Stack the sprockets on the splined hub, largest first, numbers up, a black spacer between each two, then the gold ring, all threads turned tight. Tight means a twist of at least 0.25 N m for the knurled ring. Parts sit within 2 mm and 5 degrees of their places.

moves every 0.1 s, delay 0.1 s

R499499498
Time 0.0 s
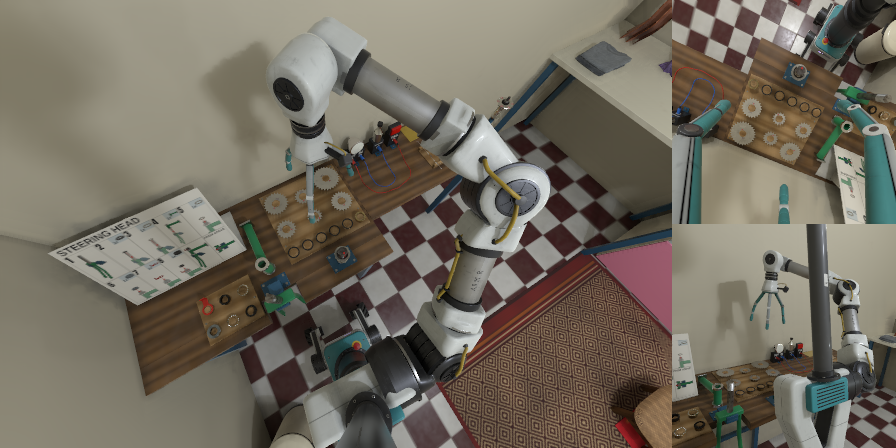C569 R489628326500600500408500460175t500404700i583548700m417548700e569581294

R499500498
R499500499
Re501498502
Re501494501
Re502491500
R500500498e502489499
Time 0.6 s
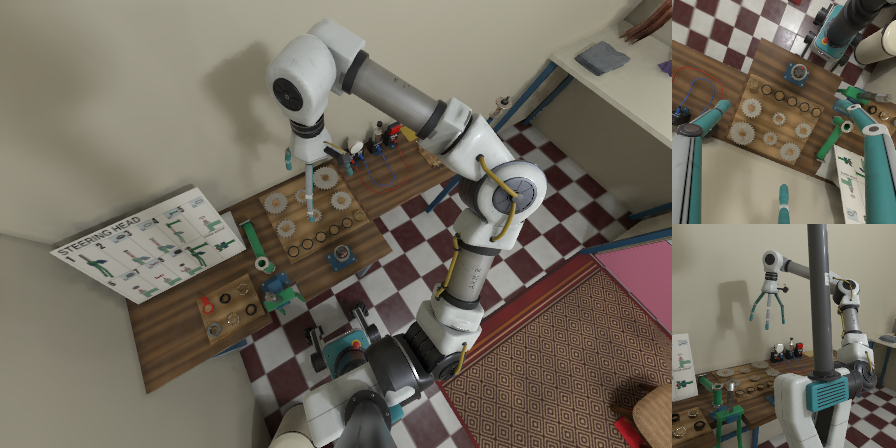C569 R489630328500600500408500460175t500404700i583548700m417548700e569582296

Re503488499
Re503486499
Re503484499
R499500498e503483499
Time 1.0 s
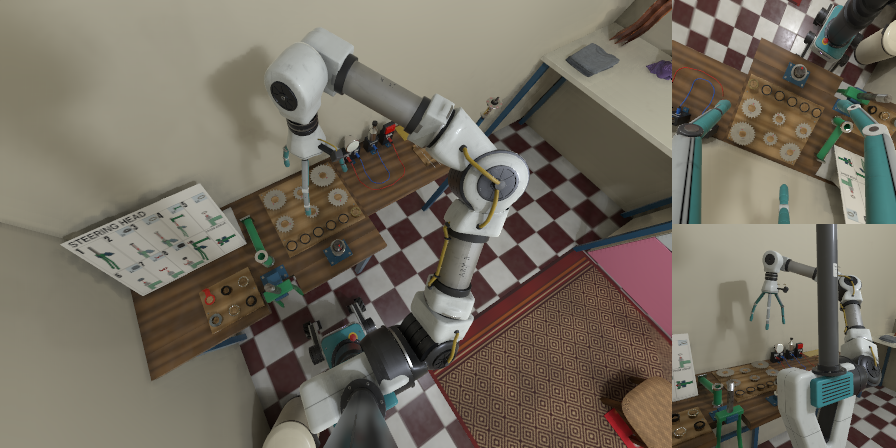C569 R485637336500600500408500460175t500404700i583548700m417548700e566585303

Re503483499
Re502483499
Re502483499
R500499498e502483500
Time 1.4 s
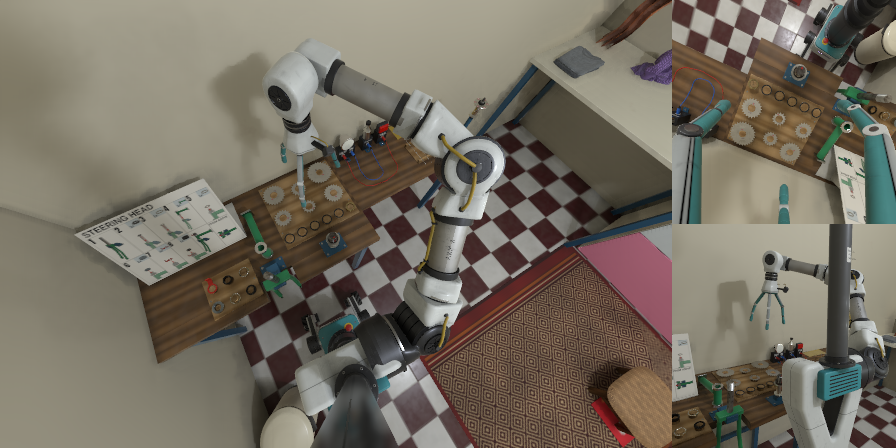C569 R480647346500600500408500460175t500404700i583548700m417548700e562589313

Re502482500
R500498498e502481500
Re502481500
Re501483500
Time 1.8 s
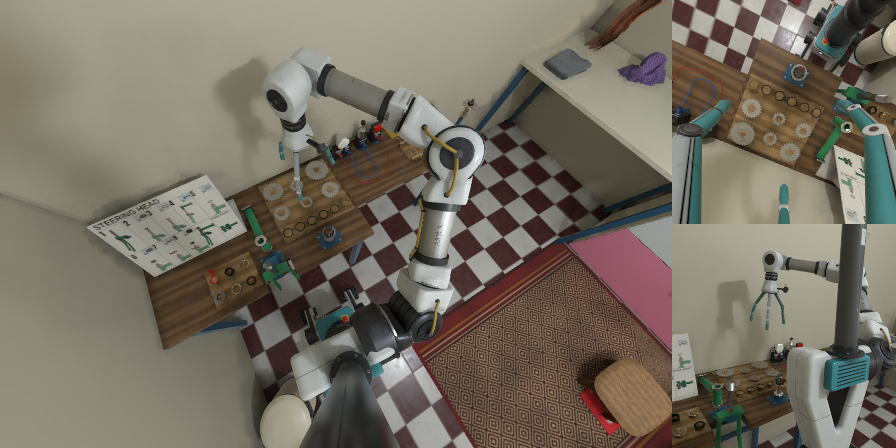C569 R476656356500600500408500460175t500404700i583548700m417548700e558592322

Re501486500
R499498499e501490501
Re501493501
hold
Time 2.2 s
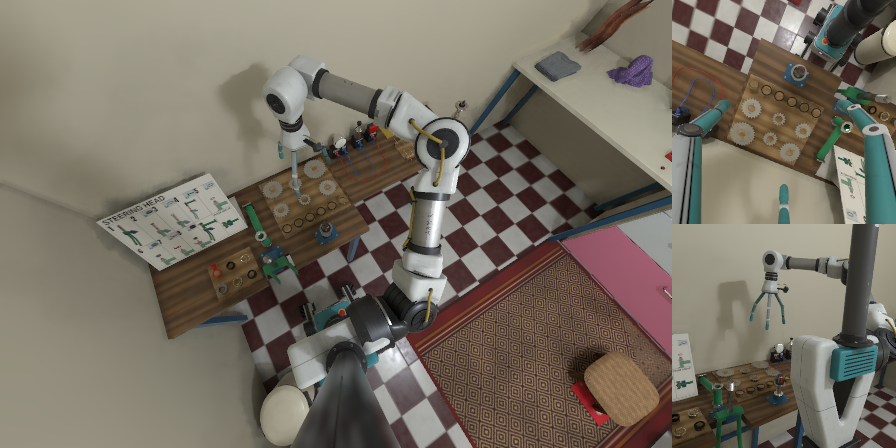C569 R473664364500600500408500460175t500404700i583548700m417548700e555595329

hold
hold
hold
hold
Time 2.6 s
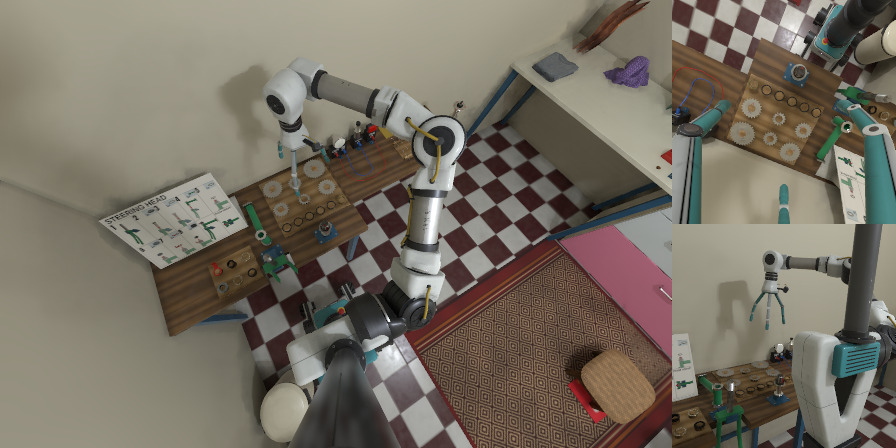C569 R472666365500600500408500460175t500404700i583548700m417548700e554596330

hold
R500498498 B500500501
R502498499 B500500502
R503498499500501500500 B500499503
R504498500 B499499505
R506499500500502500500 B499498506
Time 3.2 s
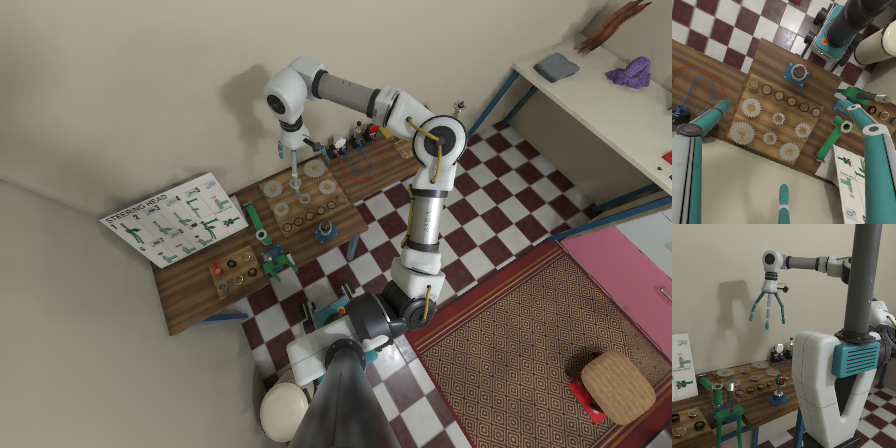C569 R472666365500600500408500460175t500404700i583548700m417548700e555596330

R507499500 B499498507
R508499501500502500500 B500498509
R510499502500503500500 B499498510
R510498502500503500500 B499498511
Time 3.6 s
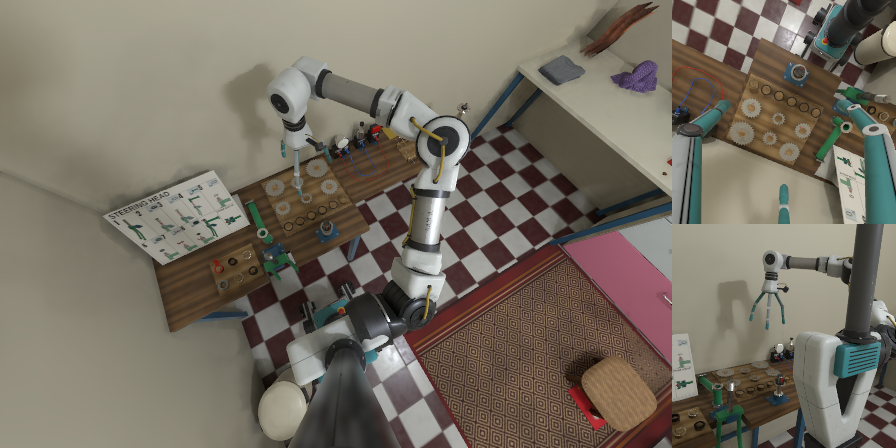C569 R475666366500600500408500462175t500404700i583548700m417548700e557596330

R512498501501504500500 B499498512
R513498501501504500500 B499497514
R515499502500504500500 B499496515
R516498502500504500500 B499496516
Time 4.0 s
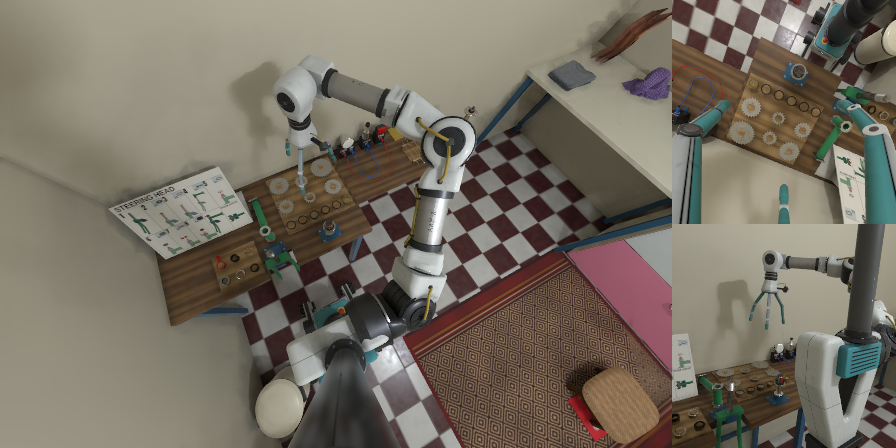C569 R478666367500600500406500465175t500404700i583548700m417548700e560596330

R518498503500504500500 B498496517
R518499503500505499500 B498496518
R520499502500505499500 B498496518
R521499502500506499500 B499496519
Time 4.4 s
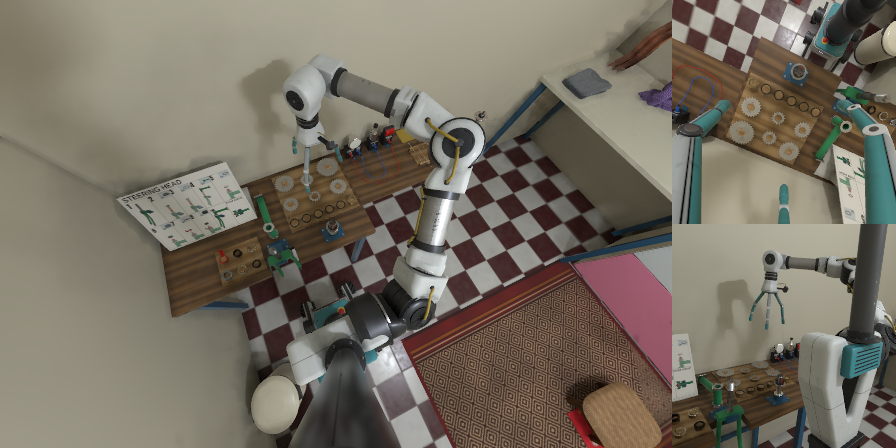C569 R483666368500600500405500469175t500404700i583548700m417548700e564596329

R522499502500506500500 B498496521
R522498501500506500500 B498496522
R523498501500506500500 B498495522
R524498501500506500500 B498495522
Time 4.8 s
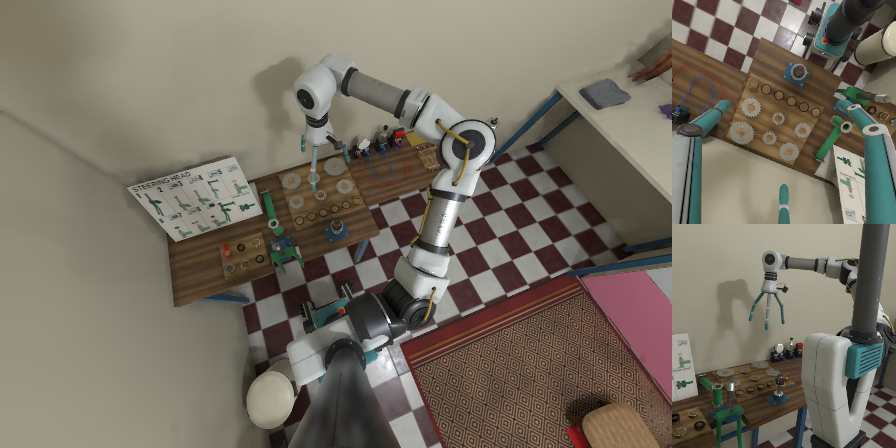C569 R490666369500600500403500475175t500404700i583548700m417548700e570597328

R526499501500506500500 B498495523
R527499501500507500500e522502494 B498495524
R526499500500507500500 B498494525
R526499500500507500500 B498494525
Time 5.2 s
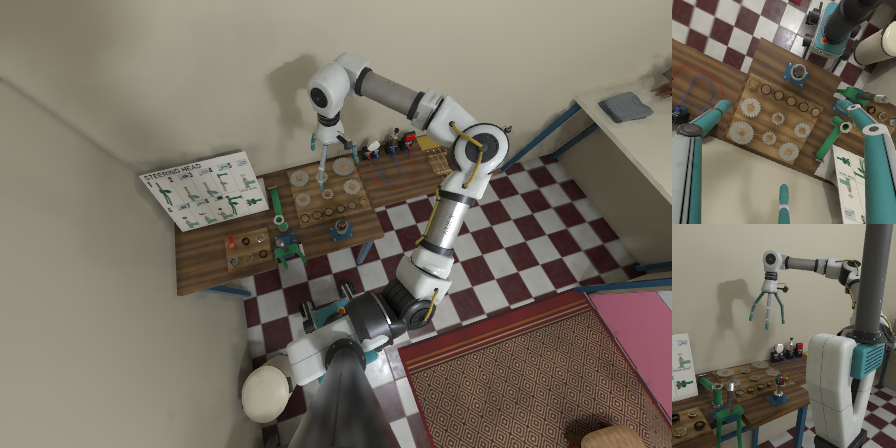C569 R498666370500600500402500482175t500404700i583548700m417548700e576598327

R528499499500507499500 B498494525
R528499499500507499500 B498495525
R528498498500507500500 B498495526
R528498496500507500500 B498494526
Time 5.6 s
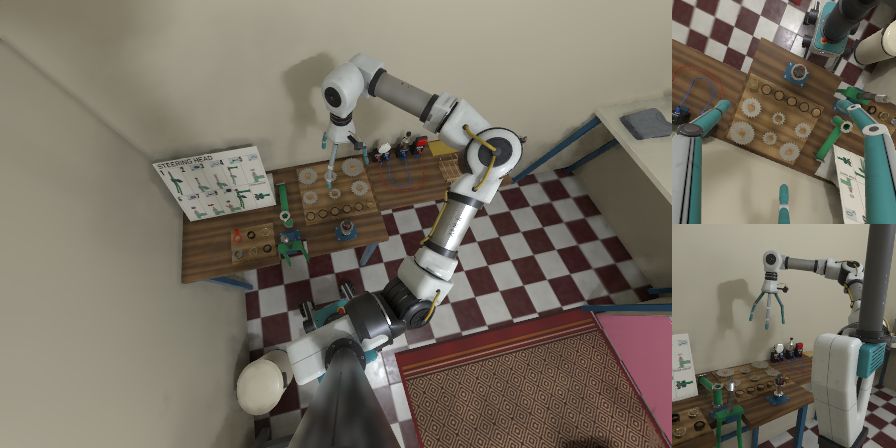C569 R506666371500600500401500489175t500404700i583548700m417548700e582599325

R528499496500508500500 B497494526
R529499496500508500500 B497494526
R529499496500507500500 B498494526
R527498495500507499500 B498494526
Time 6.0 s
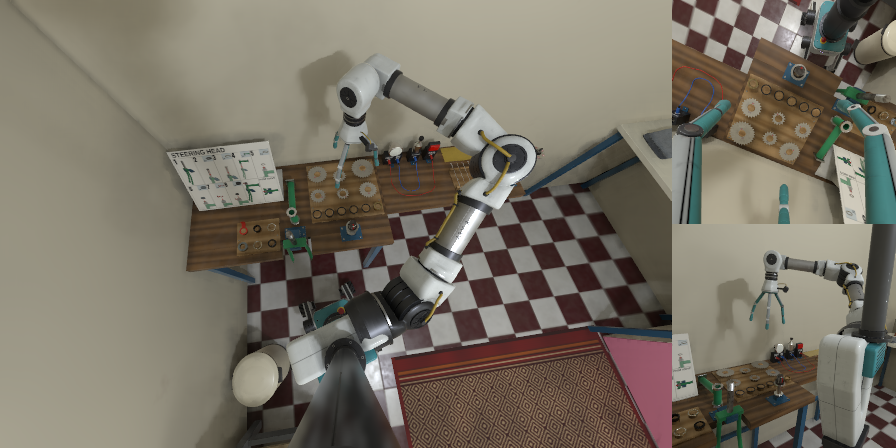C569 R515666370499600500400499497175t500404700i583548700m417548700e590601322

R528499495500507499500 B498495525
R527499493500507499500 B498495525
R527498493500507500500e522508488 B498495525
R526499494500507500500 B498494525
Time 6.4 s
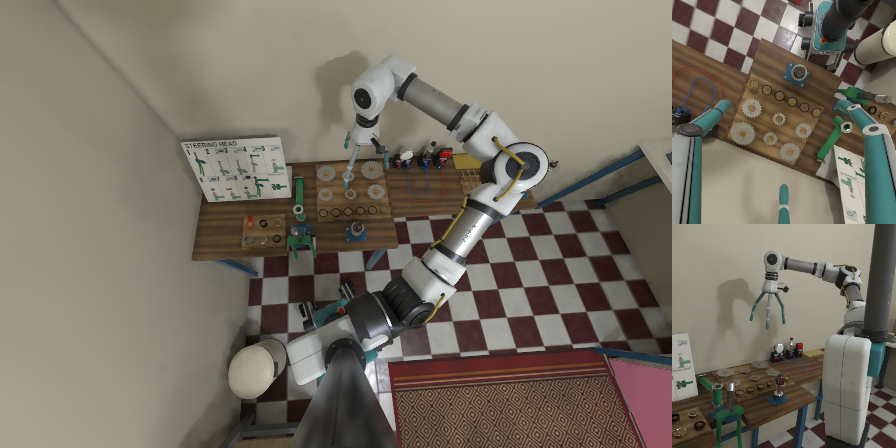C569 R523666369500600500400500505175t500404700i583548700m417548700e597604319

R527499493500507500500 B498494524
R526499492500507500500 B498495524
R525499492500507500500 B498495523
R523498492500506499500 B498495522
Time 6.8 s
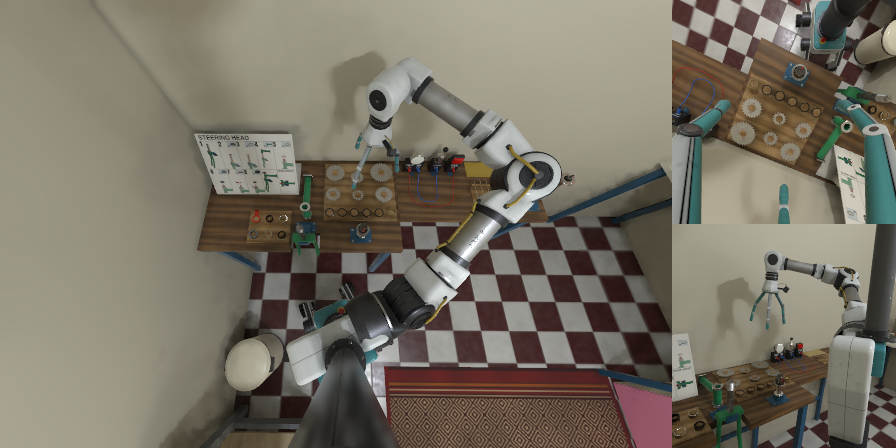C569 R532666367499600500401499512175t500404700i583548700m417548700e603606315

R522498492500506499500 B498495522
R523499492500506499500 B498496521
R521499491500506500500 B498496520
R520499491500506500500 B498496519
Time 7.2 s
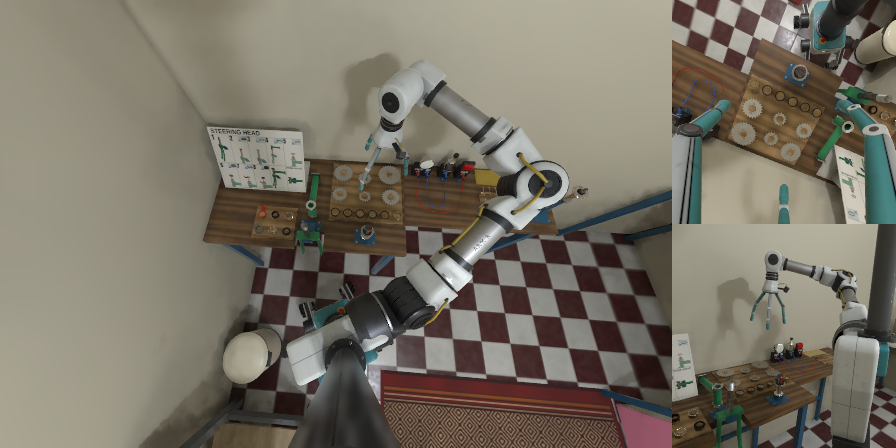C569 R539666365500600500402500519175t500404700i583548700m417548700e609609312

R519498491500505500500 B498496519
R518498492500505500500 B499496518
R517499492500505500500 B499496516
R515499492500504499500 B499496515
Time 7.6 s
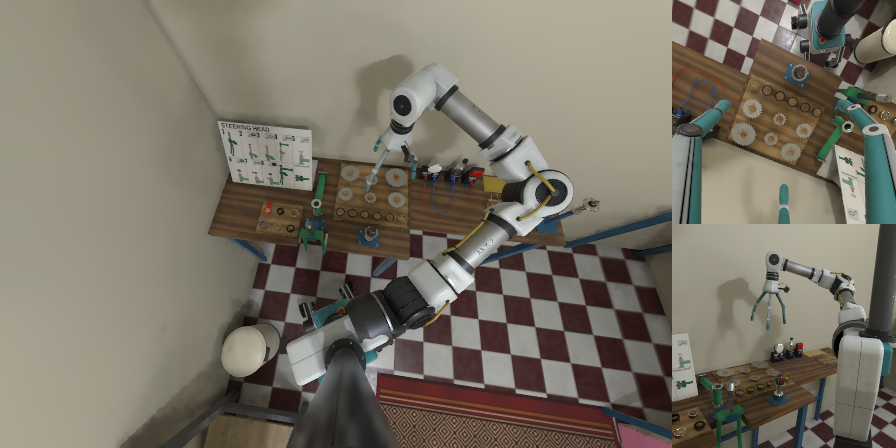C569 R545666363500600500403500525175t500404700i583548700m417548700e614613309

R515499492500504499500 B498497514
R513499492500504499500 B499497513
R512498493500504500500 B499498512
R510499493500503500500 B499498511
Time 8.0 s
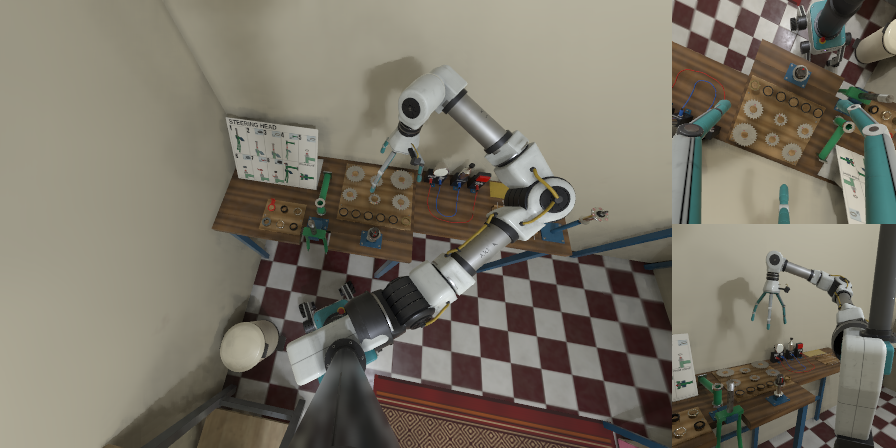C569 R550666361500600500404500529175t500404700i583548700m417548700e617616307

R510499494500503500500 B499498510
R508498494 B499498508
R507499495500502500500 B499498507
R505499495 B500499505
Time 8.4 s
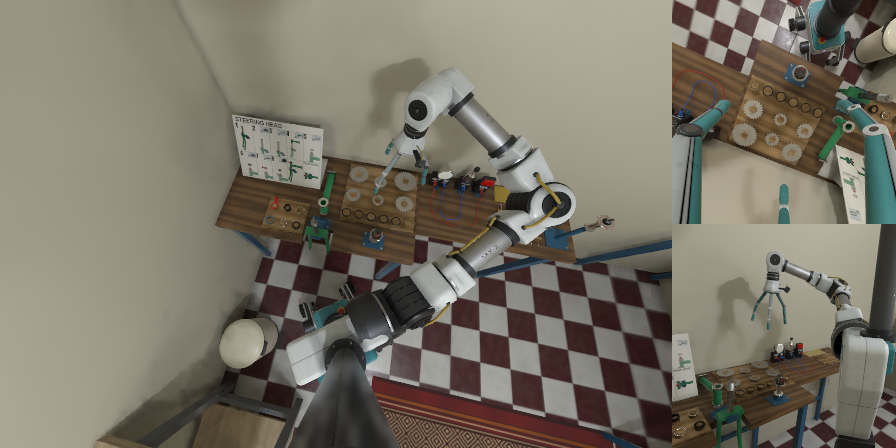C569 R553666359500600500405500532175t500404700i583548700m417548700e619619306

R504499496 B500499504
R502499497500501500500 B500499503
R501498497
Re502500497
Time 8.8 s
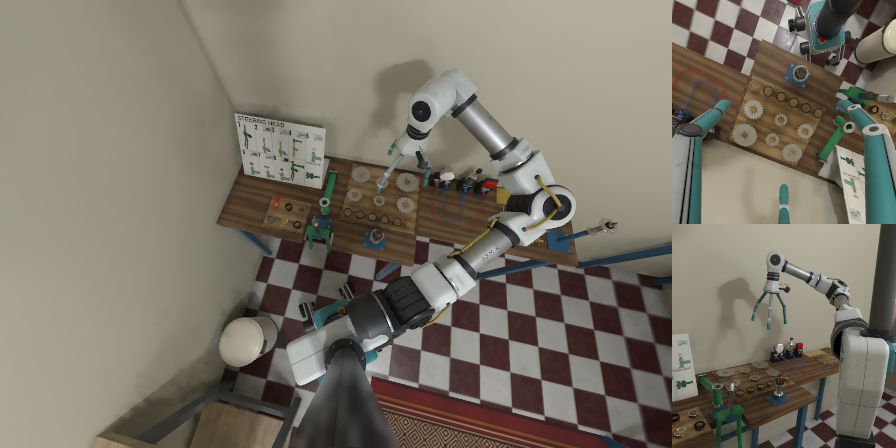C569 R555666358500600500406500533175t500404700i583548700m417548700e620621305

hold
hold
hold
hold
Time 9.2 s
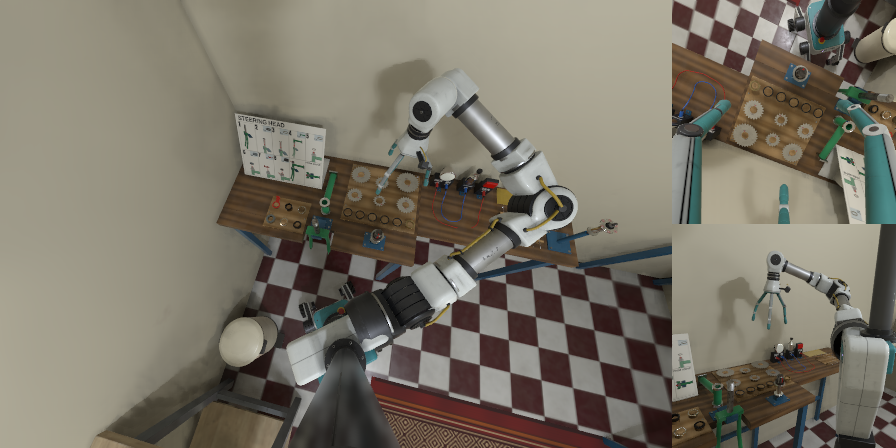C569 R555666358500600500406500534175t500404700i583548700m417548700e620620304

hold
R505501505500496500500t500503500i498499500m502499500
R512505513500492500500t500508500i493496500m507496500e503514504
R521509524500488500500t500512500i490494500m510494500e504524508
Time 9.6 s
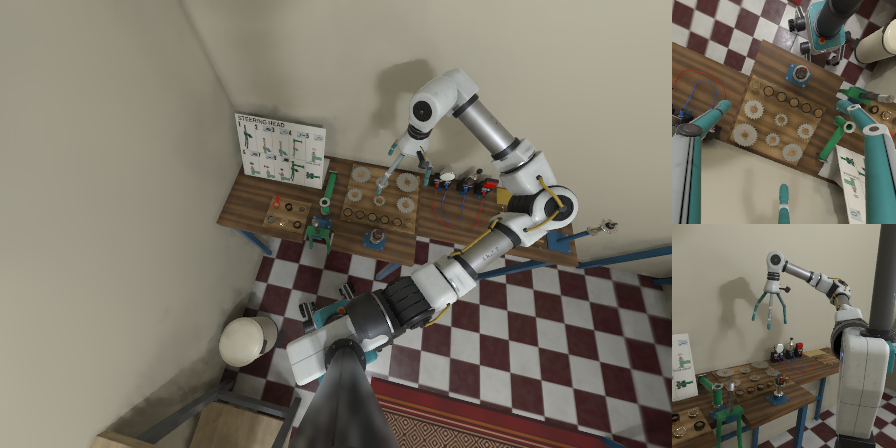C569 R555666359500600500405500532175t500406700i582547700m418547700e621620304

R529513532500487500500t500511500i490495500m510495500e503529511
R535517541500486499500t500511500i491495500m509495500e502530512
R541521546500486499500t500511500i491495500m509495500e501528511
R543526549501486499500t500511500i491494500m509494500e500524510
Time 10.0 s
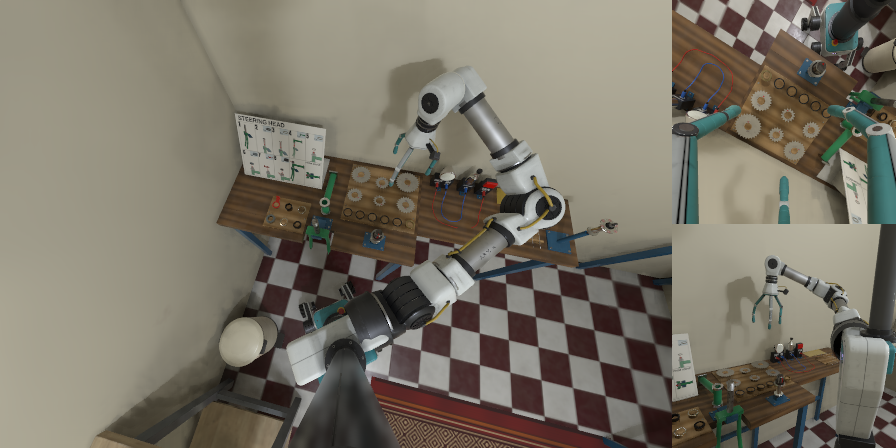C569 R564670369500600499402500519144t500422700i568540700m432540700e621627307

R544530549501487500500t500510500i491494500m509494500
R543535548501487499500t500503500i495497500m505497500
R541539546501487499500i499500500m500500499
R538545543501486499500t500501500i499500500m501500500
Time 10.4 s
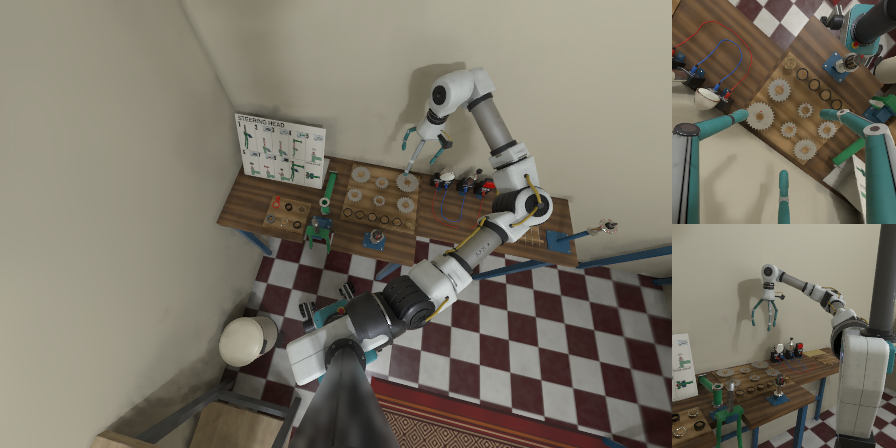C569 R577680385499600499400499504123t500432700i559534700m441534700e620633310

R535551539501486499500t500505500i494497500m506497500
R530557533502486500500t500501500i499499500m502499500
R525562528502486500500t500503500i497498500m504498500
R519566520502486500500t500499500i502501500m498501500
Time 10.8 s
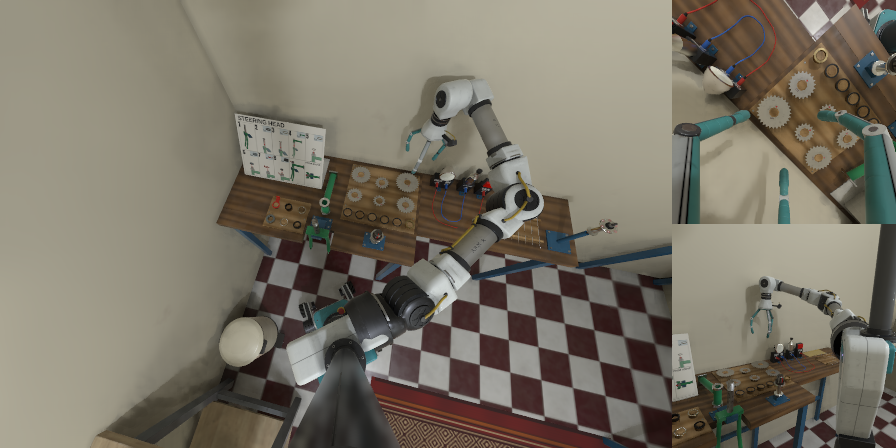C569 R588696397500600499401500489117t500434700i556532700m444532700e619636313

R514569514501486500500
R508572507501486499500
R504572503501486500500
R501566500501487500500
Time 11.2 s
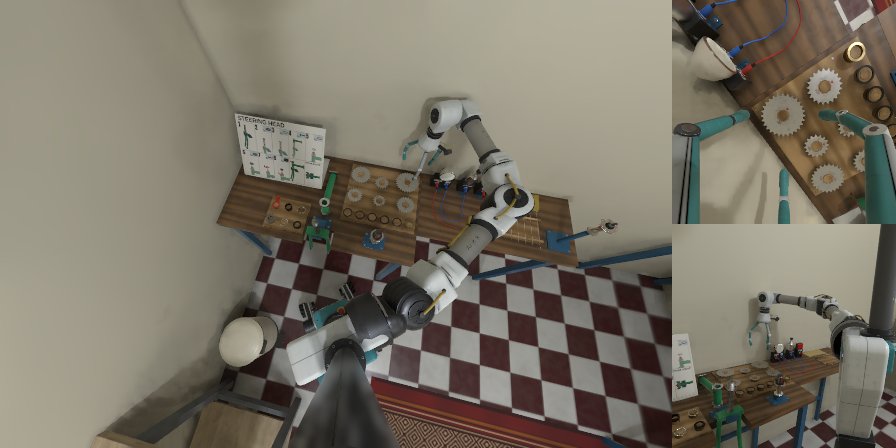C569 R592718402500600499403500475119t500434700i557533700m443533700e618641316

R500557498501487500500
R500544498501487500500
R500532498501487500500
R500521498501490500500
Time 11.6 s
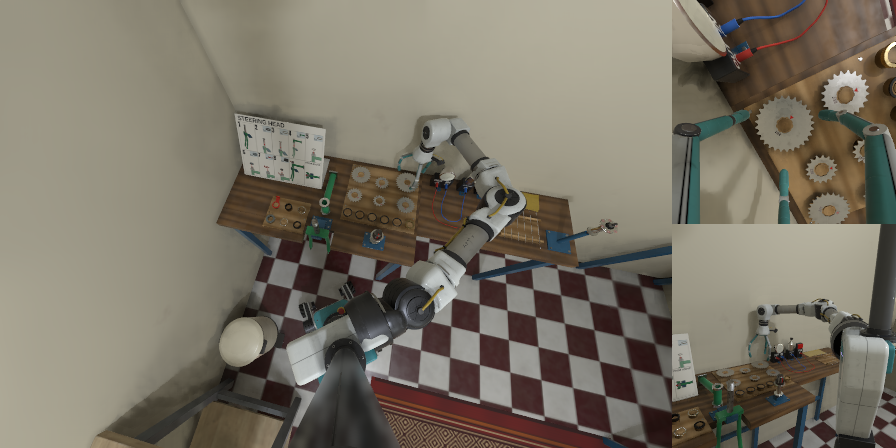C569 R593736402500600499408500461119t500434700i557533700m443533700e617646317

R499512498
R499506498
hold
hold
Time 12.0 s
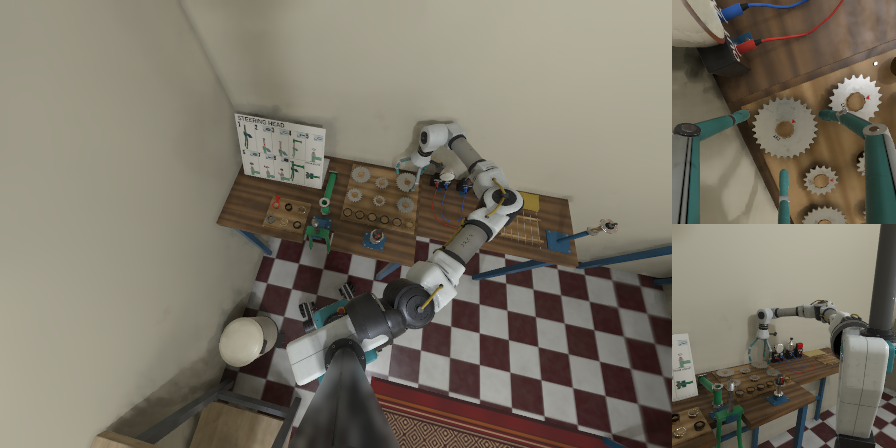C569 R593740402500600500411500455119t500434700i557533700m443533700e617647317

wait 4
R499497497
hold
hold
hold
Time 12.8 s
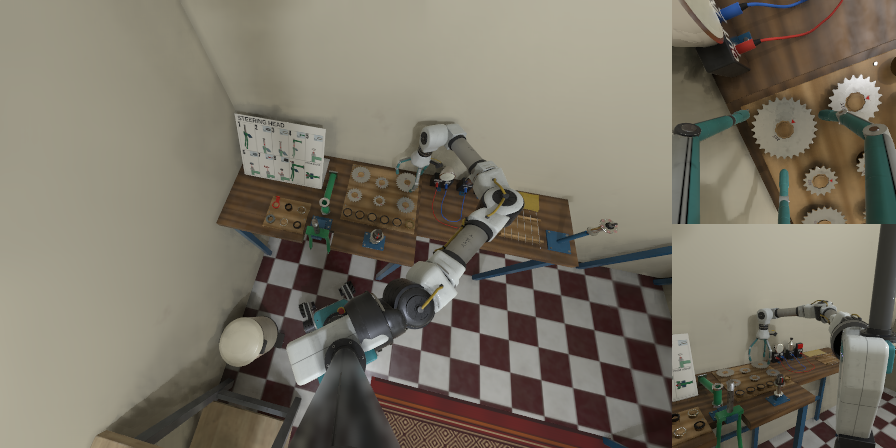C569 R593740402500600500411500455119t500434700i557533700m443533700e617647317

R499498498
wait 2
R498502498
R498506498
R498509498
R499510498500499500500
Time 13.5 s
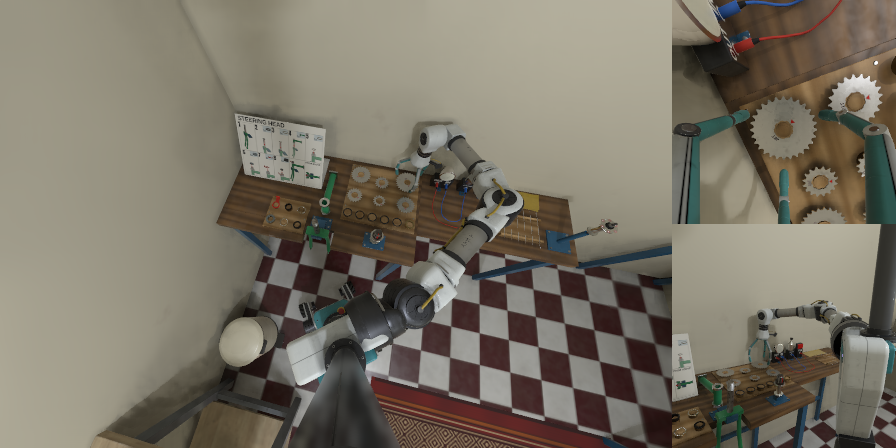C569 R592742401500600500411500455119t500434700i557533700m443533700e617648317

R499511498
R499510498
R499508498
R499505499
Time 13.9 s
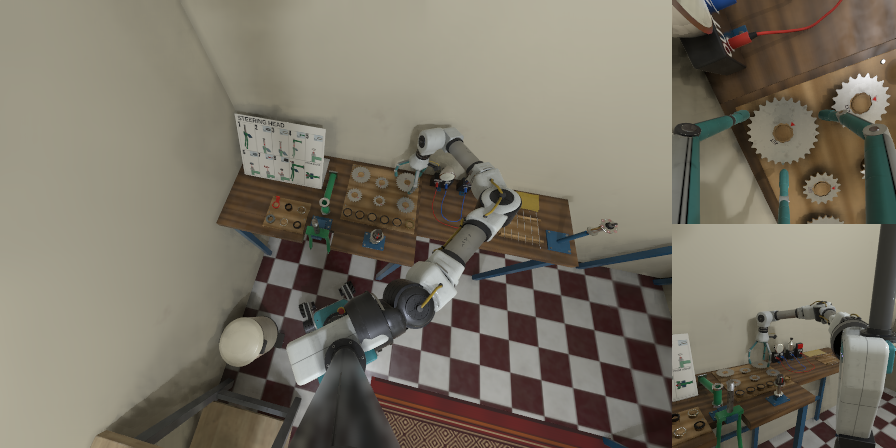C569 R592745401500600500411500454119t500434700i557533700m443533700e617648318

hold
R500500499
R500499498
hold
hold
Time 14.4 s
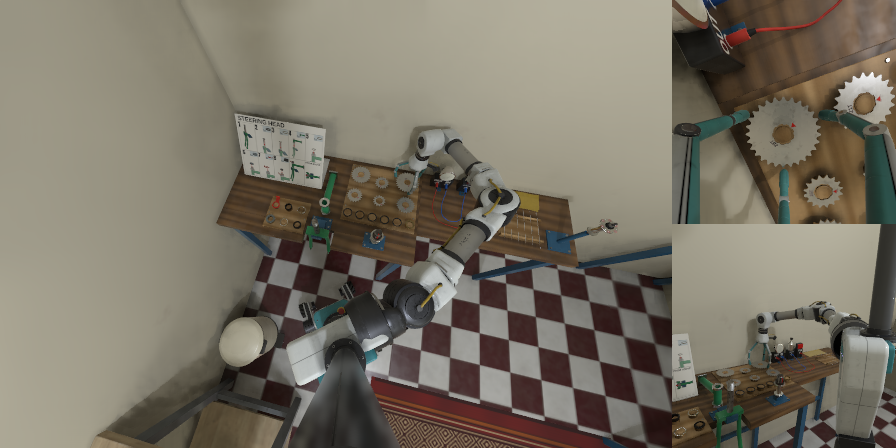C569 R592747401500600500411500454119t500434700i557533700m443533700e616649318

R500499499t500504500i496498500m504498500
hold
Rt500504500m504498500
R500499499t500504500i496498500m504497500
Rt500504500i496498500m504497500
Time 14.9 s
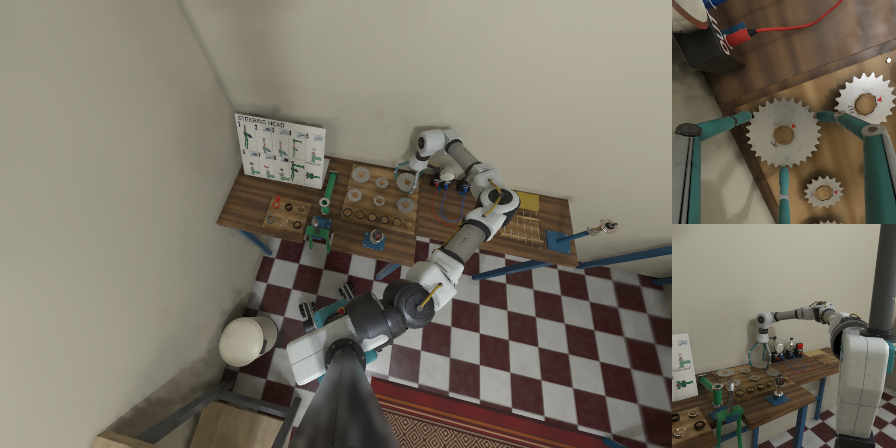C569 R592747402500600500411500454109t500439700i553531700m447531699e616649318

Rt500504500i496498500m500499500
Rt500502500m504498500
Rt500506500i491494500m510494500
Rm511494500
Rt500508500i490494500
Rt500509500i489494500m510494500
Rt500508499m511494499
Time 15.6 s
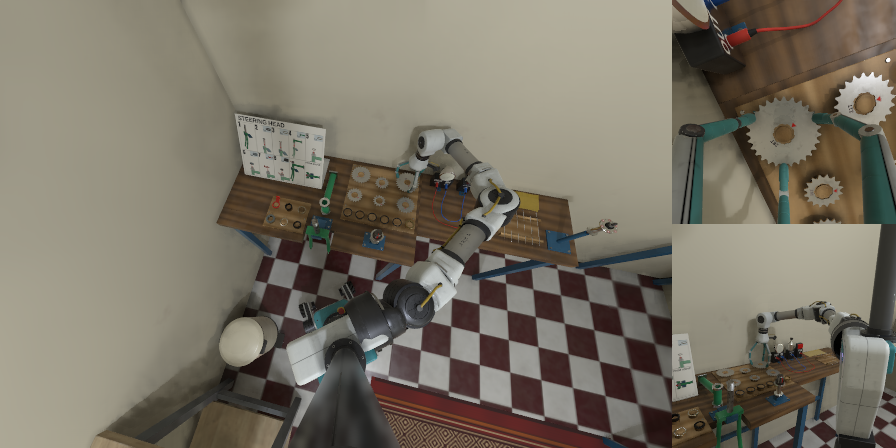C569 R592746402500600500411500454096t500446700i548527699m453527699e616649318

hold
Ri489494499
Rt500507500
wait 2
R500499498
R500496498
R500492498
R500487498500501500500
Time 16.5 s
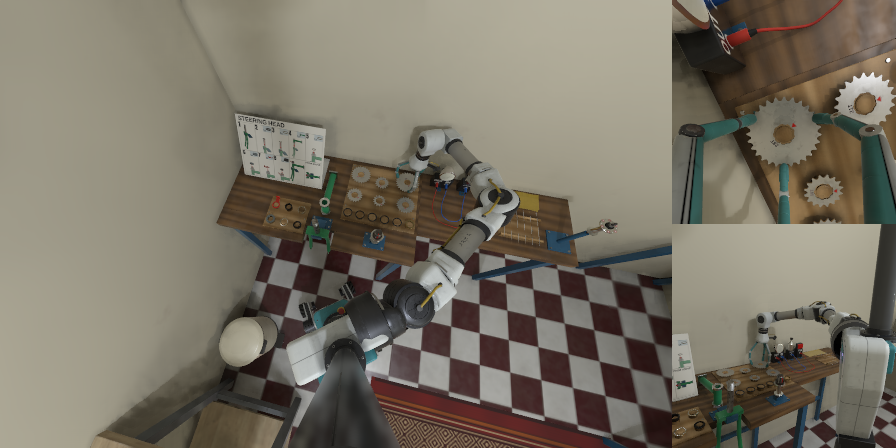C569 R593746402500600500411500454096t500446699i548527699m453527699e616649318

R499479498500502500500
R498471498500504500500
R497461495500506500500
R495452491500507500500
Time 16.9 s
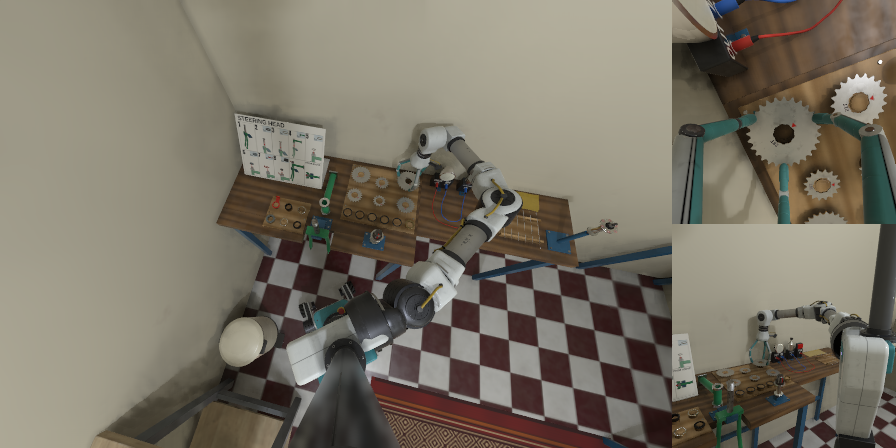C569 R593742401500600500410500456096t500446699i548527699m453527699e617648317

R489445481500507500500
R483443471500507500500
R475447459500506500500
R470455450500506500500
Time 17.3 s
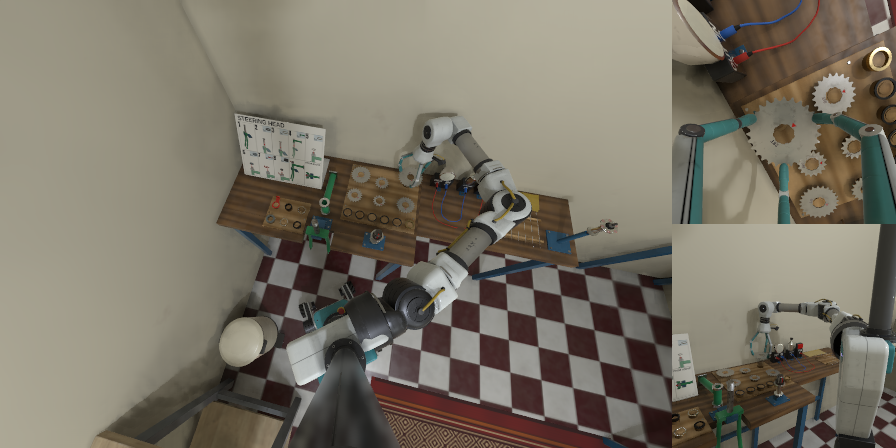C569 R590727397500600500407500462096t500446699i548527699m453527699e620646313

R466466443500507500500
R463475439499507500500
R462483436499507500500
R461488434499507500500
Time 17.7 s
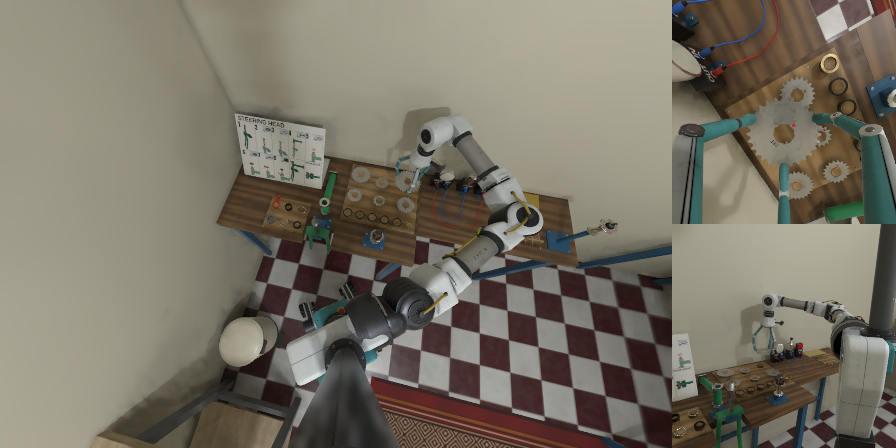C569 R580716382500600501405500469096t500446699i548527699m453527699e626648305

R460492434499507500500
R460495434499506500500
R460497434499506500500
R460499434499506500500
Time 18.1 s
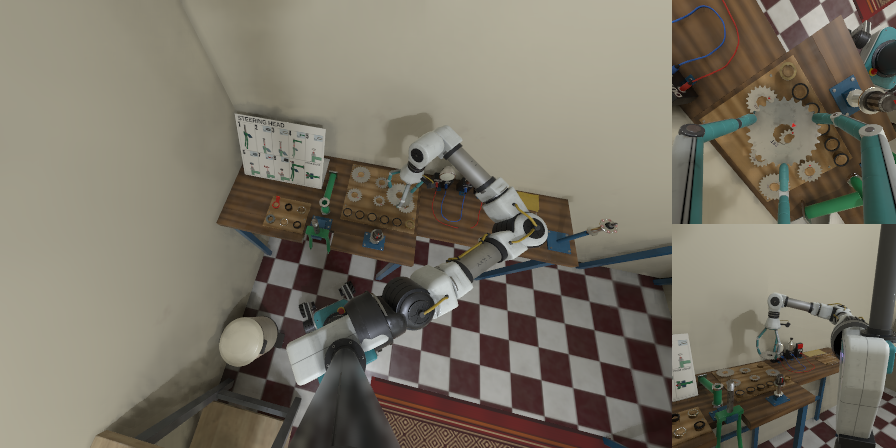C569 R568713363500600501403501476096t500446699i548527699m453527699e630651299

R460499433499507501500
R461499434499507501500
R464499440499507501500
R469499448499507501500
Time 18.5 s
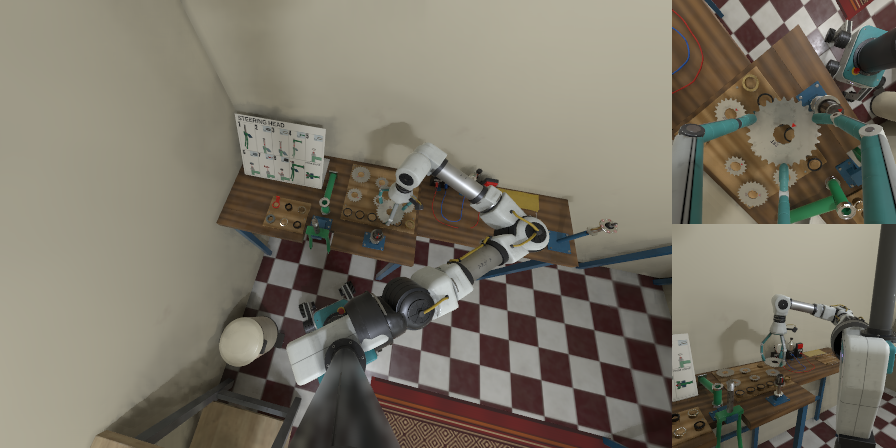C569 R556713343501600501401501483096t500446699i548527699m453527699e631652297

R475501458499507500500
R480504467499507500500
R486506476499506500500
R490508484499506501500
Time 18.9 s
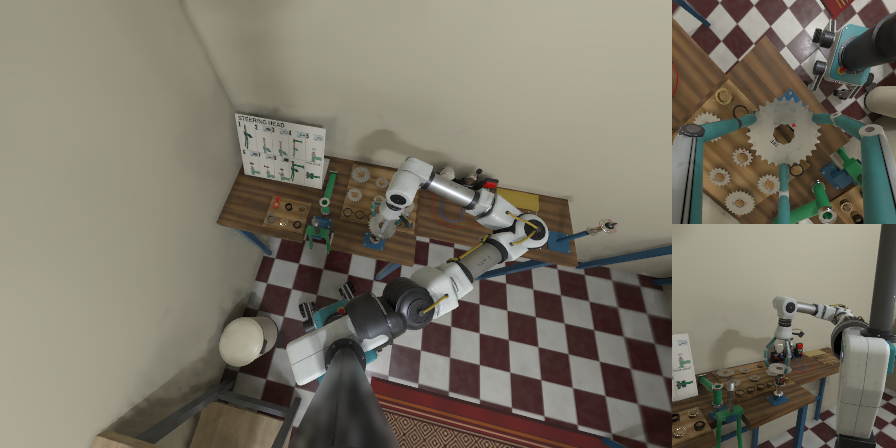C569 R548714330501600501400501491096t500446699i548527699m453527699e630651300

R494507490
R497506494
hold
hold
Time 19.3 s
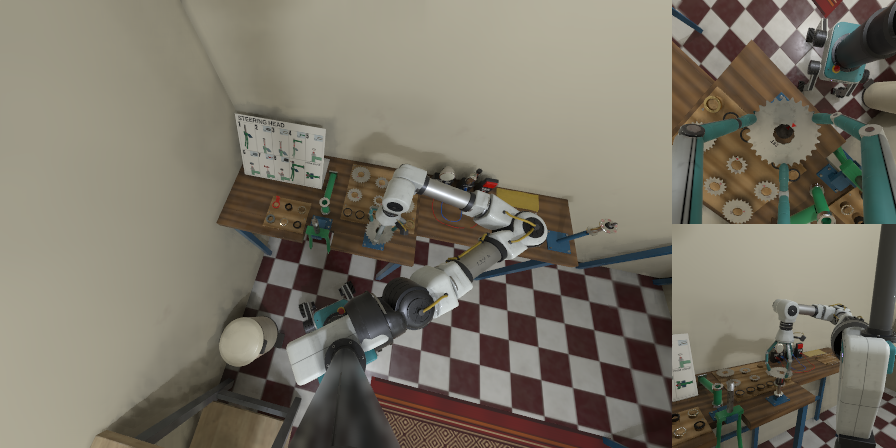C569 R545716326500600500400500495096t500446699i548527699m453527699e630651300

hold
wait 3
R499499500
hold
hold
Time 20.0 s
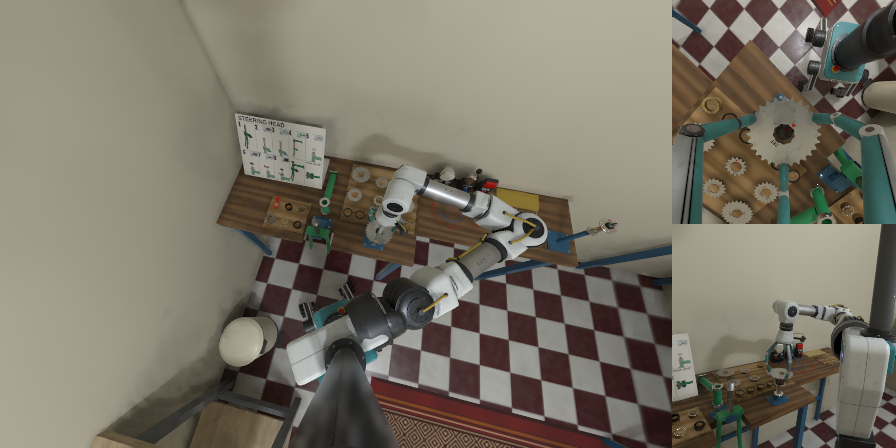C569 R545717326500600500400500496096t500446699i548527699m453527699e630651300

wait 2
R499499499
R499500499
R499502499
R499504498
R499505498
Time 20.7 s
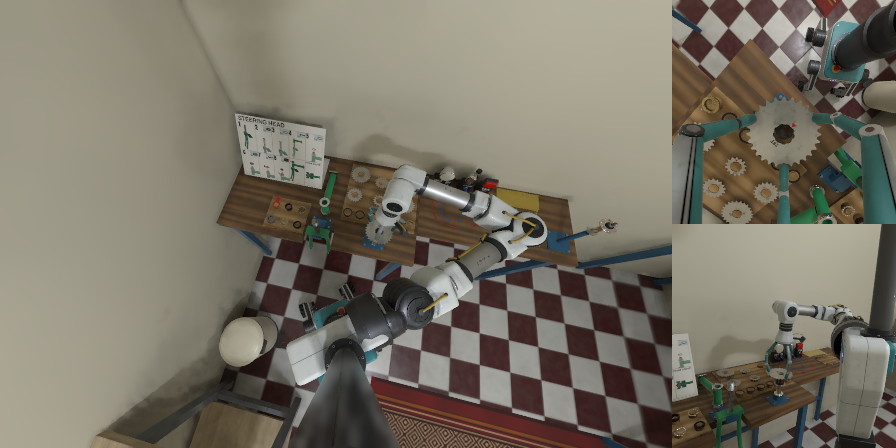C569 R545718326500600500400500496096t500446699i548527699m453527699e630651300

R499506498
R499506499
R499506499
R500506499
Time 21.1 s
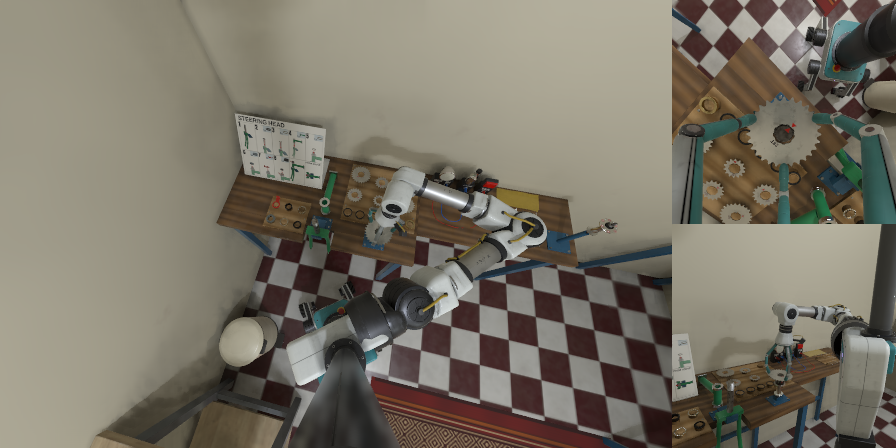C569 R545719326500600500400500496096t500446699i548527699m453527699e630652300

R500506499
R499506499
R499506499
R499506499
